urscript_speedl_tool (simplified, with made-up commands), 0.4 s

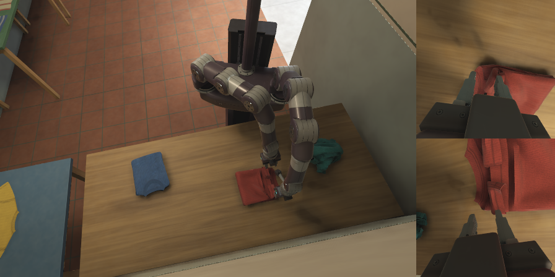R 260 1199 408, 17 98 -11, -97 14 -20, 40. L 293 1199 244, -1 100 2, -98 -1 -20, 40. Base. Camera 2073, -7 90 44, 100 7 0

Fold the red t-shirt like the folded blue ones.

right: speedl(in_tool([0.009, 0.005, -0.073, 0.01, -0.01, 0.00]), a=5)
right: rq_move(136)
left: speedl(in_tool([-0.005, 0.019, -0.073, 0.04, -0.01, 0.00]), a=5)
left: rq_move(135)
set_base([0.000, 0.000, 0.000])
